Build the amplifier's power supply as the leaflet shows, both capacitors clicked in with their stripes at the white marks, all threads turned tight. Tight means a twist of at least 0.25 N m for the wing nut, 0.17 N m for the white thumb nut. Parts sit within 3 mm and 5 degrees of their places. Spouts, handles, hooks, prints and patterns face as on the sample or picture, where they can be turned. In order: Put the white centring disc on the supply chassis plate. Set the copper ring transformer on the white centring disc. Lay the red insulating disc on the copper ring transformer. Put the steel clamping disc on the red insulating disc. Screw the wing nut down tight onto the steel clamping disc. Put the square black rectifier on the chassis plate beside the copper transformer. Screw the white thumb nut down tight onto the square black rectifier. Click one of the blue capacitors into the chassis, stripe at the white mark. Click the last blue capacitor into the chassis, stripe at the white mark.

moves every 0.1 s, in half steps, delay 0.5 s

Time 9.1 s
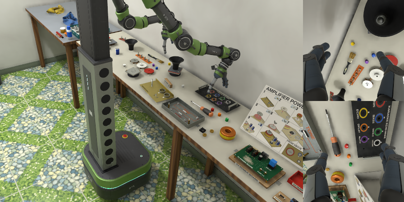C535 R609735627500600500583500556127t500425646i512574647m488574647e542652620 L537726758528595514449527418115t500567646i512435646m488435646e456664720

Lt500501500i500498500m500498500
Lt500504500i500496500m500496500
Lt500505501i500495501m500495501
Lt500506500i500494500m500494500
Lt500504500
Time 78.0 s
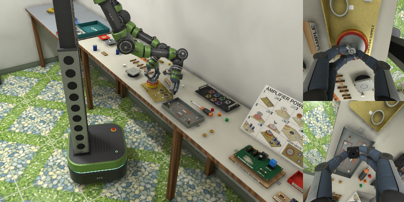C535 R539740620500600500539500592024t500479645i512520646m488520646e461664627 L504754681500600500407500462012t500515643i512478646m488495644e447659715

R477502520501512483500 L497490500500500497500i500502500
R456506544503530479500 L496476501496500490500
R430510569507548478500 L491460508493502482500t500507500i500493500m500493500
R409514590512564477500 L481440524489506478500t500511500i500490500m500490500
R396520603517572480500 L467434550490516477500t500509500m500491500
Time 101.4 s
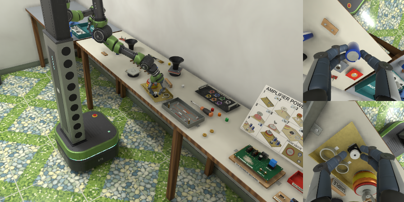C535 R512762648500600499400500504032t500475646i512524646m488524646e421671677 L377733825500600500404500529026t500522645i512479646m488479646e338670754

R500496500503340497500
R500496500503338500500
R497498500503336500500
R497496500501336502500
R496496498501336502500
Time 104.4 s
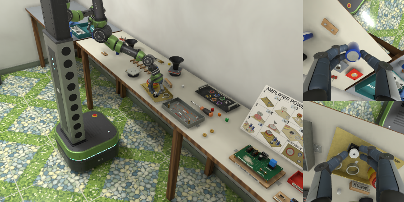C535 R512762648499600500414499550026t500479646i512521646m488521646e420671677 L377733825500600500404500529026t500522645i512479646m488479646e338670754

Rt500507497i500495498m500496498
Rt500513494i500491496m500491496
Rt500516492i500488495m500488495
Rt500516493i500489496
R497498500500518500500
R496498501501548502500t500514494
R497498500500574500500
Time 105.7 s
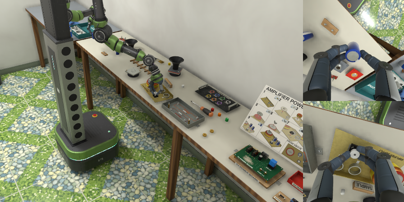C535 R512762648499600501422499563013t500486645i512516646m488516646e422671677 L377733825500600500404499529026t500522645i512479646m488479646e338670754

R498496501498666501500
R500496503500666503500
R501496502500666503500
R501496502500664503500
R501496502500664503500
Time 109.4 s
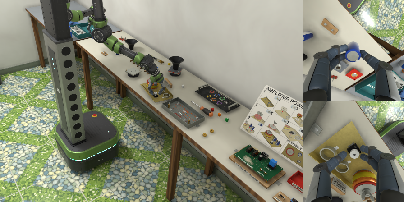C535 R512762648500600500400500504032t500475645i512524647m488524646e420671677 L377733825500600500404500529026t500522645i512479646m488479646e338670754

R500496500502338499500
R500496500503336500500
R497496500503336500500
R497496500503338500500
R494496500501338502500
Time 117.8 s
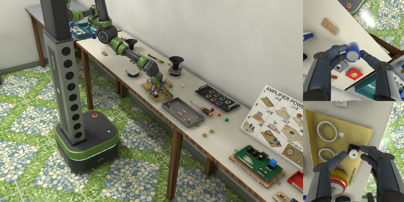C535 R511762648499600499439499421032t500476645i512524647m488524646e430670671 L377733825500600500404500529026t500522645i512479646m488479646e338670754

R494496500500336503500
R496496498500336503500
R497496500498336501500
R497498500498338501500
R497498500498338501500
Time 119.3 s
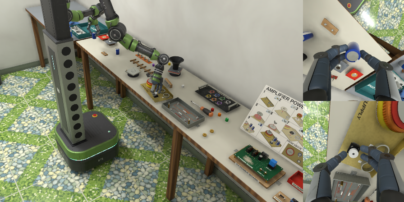C535 R512762648500600501542499591032t500476645i512524647m488524646e445666674 L377733825499600500404499529026t500522645i512479646m488479646e338669754

R500498500500392494500t500501500i500498500m500499500
R502496499499420496500t500504500i500495500m500496500
Ri500495500
R500498497499480498500t500504500i500495500m500496500
Rt500504500i500495500m500496500
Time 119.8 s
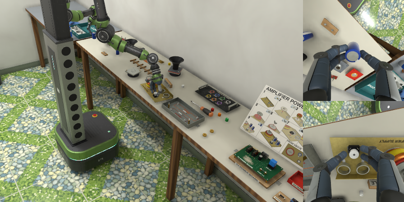C535 R511762648498600501440498580032t500476645i512524647m488524646e426670677 L377733825500600500404500529026t500522645i512479646m488479646e338669754

Rt500504500i500495500m500496500
Rt500504500i500498500m500496500
R499498498t500504500i500500499m500496500
Rt500499500m500496500 Lt500486496
Rt500501499i500497499m500499500
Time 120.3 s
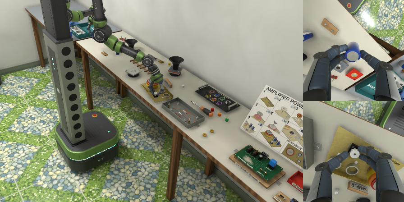C535 R512762648500600500412500548023t500480645i512519647m488520646e420671677 L377733825500600500404500529026t500522645i512479646m488479646e338670754

Rt500507497i500492498m500495498
Rt500512496i500489497m500492497
hold
R497498500500520500500
R497498500500550500500t500509496m500492497
R497498500500578500500
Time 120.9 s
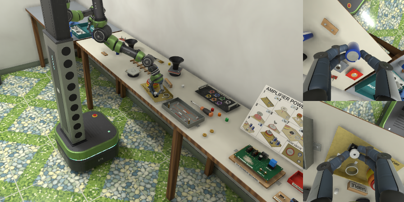C535 R512762648500600500412500548018t500483645i512518646m488517647e420671677 L377733825500600500404500529026t500522645i512479646m488479646e338670754

R497498500500602500500t500510496
R497498500499626498500t500512495i500490496m500491497
R499498498499646498500t500514494i500489496m500490496
R499498498497658500500t500515494
R499498498497662500500i500489496
R497498500498664501500
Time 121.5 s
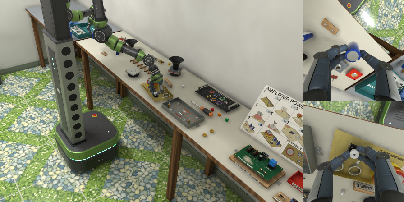C535 R512762648499600501423499564014t500485645i512515646m488515646e422671677 L377733825500600500404499529026t500522645i512479646m488479646e338670754

R498498501498664501500
R500498500500664503500
R500496500500664503500
R500496500501664504500
R500496500503666503500
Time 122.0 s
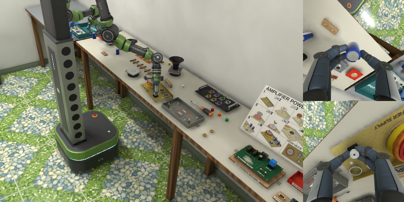C535 R511762648501600501507499600013t500485645i512515646m488515646e435669676 L377733825500600500404500529026t500522645i512479646m488479646e338670754

R501496502501666502500
R501496502501666502500
R501498502501664502500
R503498500503664500500
R503498500502664499500
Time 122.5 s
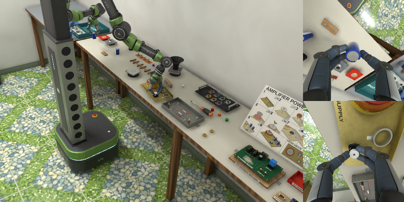C535 R511762648501600500593499537013t500484645i512515646m488514646e454662670 L377733825500600500404500529026t500522645i512479646m488479646e338670754

R502498499502666499500
R502498499502666499500
R503498497503666497500
R503498497502666496500m500492498
R500498497500666497500
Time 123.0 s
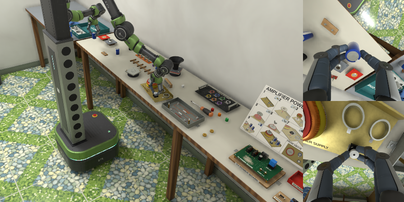C535 R511762648500600499574499432013t500484645i512514646m488514645e456660663 L377733825500600500404500529026t500522645i512479646m488479646e338669754

R500498497500666497500
R500498497500658497500
R500498497500642494500
R497498497499626496500
R499498498499600496500t500508497i500494498m500495498
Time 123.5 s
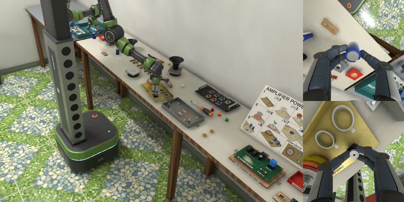C535 R511762649499600499471499404013t500484645i512514646m488515646e439667667 L377733825500600500404500529026t500522645i512479646m488479646e338669754

R499498498499564496500t500501500i500499500m500499500
Rt500499500i500501500m500501500
R499498498t500497500i500502500m500502500
Rt500497500i500503500m500504500
Rt500493500i500507500m500507500
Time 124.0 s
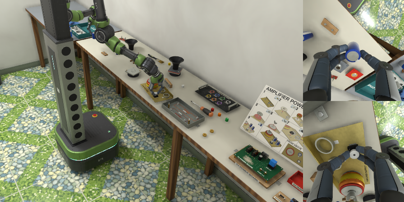C535 R512762648498600500403498476013t500484645i512514646m488515646e423671675 L377733825499600500404499529026t500522645i512479646m488479646e338670754

Ri500507500m500507500
Rm500504500
hold
hold
hold
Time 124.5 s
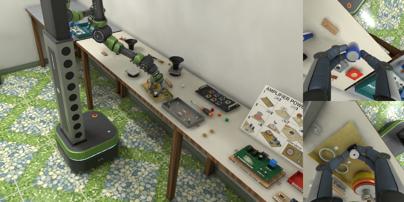C535 R512762648500600500400500504019t500481645i512517646m488518647e421671677 L377733825500600500404500529026t500522645i512479646m488479646e338670754

hold
R497498500500468500500
R497498500500434500500
R500498500500404500500
R500498500502380499500
R501498502502362499500
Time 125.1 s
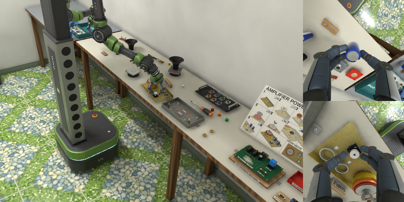C535 R512762648500600500400500504032t500475645i512524647m488524647e421671677 L377733825500600500404500529026t500522645i512479646m488479646e338670754

R500498500502348499500
R500498500502342499500
R500498500502342499500
R497496500503342500500
R497496500501342502500
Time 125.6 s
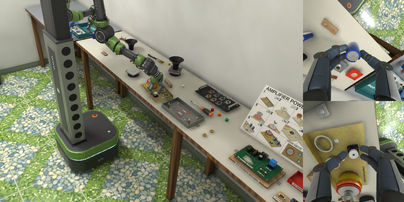C535 R511762648499600499411499454032t500475645i512524647m488524647e424670675 L377733825500600500404500529026t500522645i512479646m488479646e338670754

R494496500501342502500
R496496501501342502500
R496496498500342503500
R497496500500342503500
R496496498500342503500
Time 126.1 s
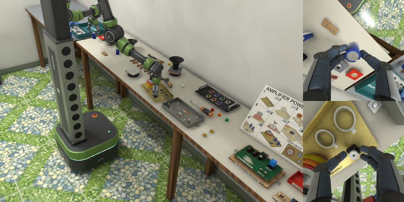C535 R512763648501600499498499400032t500475645i512524647m488524647e441667666 L377733825500600500404500529026t500522645i512479646m488479646e338670754

R496498501500342503500
R497498500498342501500
R497498500498342501500
R497496500498342501500
R496496498498342501500
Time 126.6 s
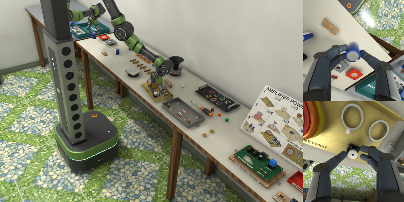C535 R511762648501600500588499452032t500475645i512524647m488524647e457660663 L377733825499600500404499529026t500522645i512479646m488479646e338670754

R496498498498342501500
R496498498499344498500
R499498498499354498500t500504500i500495500m500495500
R497496500499396498500
R499496498497442500500t500504500i500495500m500495500
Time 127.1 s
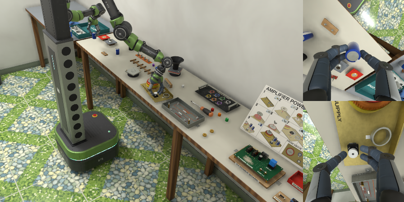C535 R512762648500600501583499555032t500475645i512524647m488524647e454662671 L377733825499600500404499529026t500522645i512479646m488479646e338669754

Rt500504500i500495500m500495500
Rt500504500i500495500m500495500
Rt500504500i500495500m500495500
Rt500504501i500500499m500498500
R497500500t500504500i500501499m500500499
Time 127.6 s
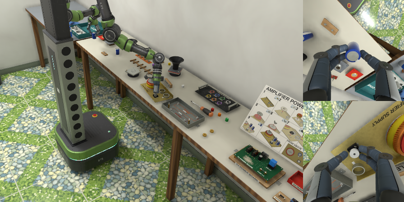C535 R511762648500600501504499600025t500478645i512520647m488520647e436669676 L377733825500600500404500529026t500522645i512479646m488479646e338669754

Rt500506498i500493498m500494498
Rt500516492i500483495m500485494
Rt500519490i500481493m500482493
Rt500518491
R497498500502510499500t500518491
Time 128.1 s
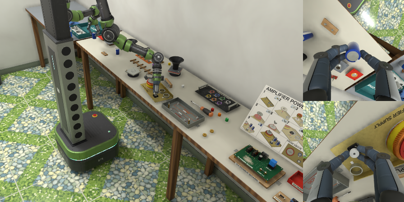C535 R511762648499600500499500600017t500483646i512517647m488516647e434669676 L377733825500600500404499529026t500522645i512479646m488479646e338670754

R497498500502548499500
R497498500500592500500m500485494
R497498500500626500500
R496498501498640501500
R497498503498644501500t500521489i500481492m500484493
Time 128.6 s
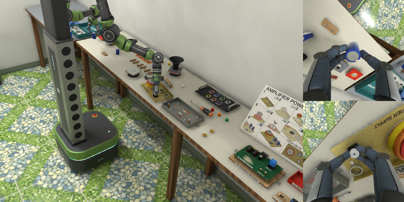C535 R511762648500600500499500600012t500485644i512515646m488513646e434669676 L377733825499600500404499529026t500522645i512479646m488479646e338670754

R497498503500646503500t500524487i500479491m500482492
R498498501501648502500t500527485i500478490m500481491
R498496501501648502500
R500496503501648502500t500526486
R500496503501648502500
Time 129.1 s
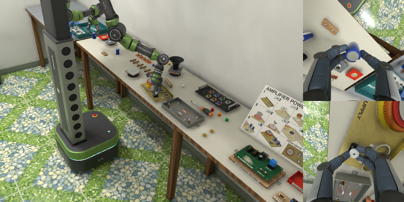C535 R511762648501600500562499579012t500485644i512515646m488512646e445666674 L377733825500600500404500529026t500522645i512479646m488479646e338669754

R501496502501648502500
R503498503500648500500
R504498502502648499500
R504498502502648499500
R504498502502648499500
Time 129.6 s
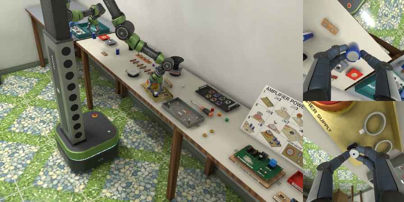C535 R511762648500600500600500490011t500485644i512514646m488511646e458660667 L377733825500600500404500529026t500522645i512479646m488479646e338670754

R506498500502648499500
R504498499500648497500
R504496499500646497500
R506496498500638497500
R505496496500626497500
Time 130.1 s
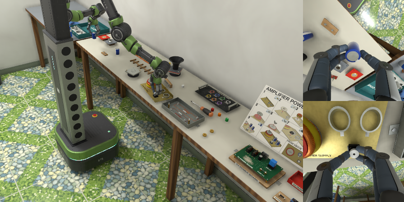C535 R511763648499600499545500411011t500485644i512514646m488511646e453662663 L377733825500600500404500529026t500522645i512479646m488479646e338670754

R505498496500612497500
R502498496499598496500
R502496496499580496500
R502496496499560496500
R502496496499540498500
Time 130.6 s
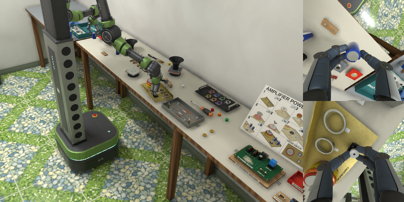C535 R511763649498600500451499413011t500485644i512514646m488512646e436668668 L377733825500600500404500529026t500522645i512479646m488479646e338670754

hold
hold
hold
R500498494499502498500
hold
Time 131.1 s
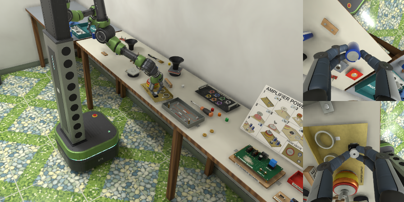C535 R511762649499600501411500455011t500485644i512514646m488512646e426670674 L377733825500600500404500529026t500522645i512479646m488479646e338670754

hold
R499498496499502498500
R502498496499512498500
R502498496499522498500
R500496494500526500500
R500496494500524500500
R500498494499516498500
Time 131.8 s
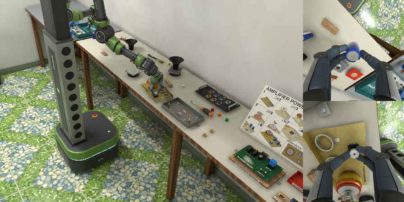C535 R512762649499600500408500461011t500485644i512514646m488512646e425670674 L377733825500600500404500529026t500522645i512479646m488479646e338670754

R499498496499510498500
R499498496499506498500
hold
hold
Rm500479490
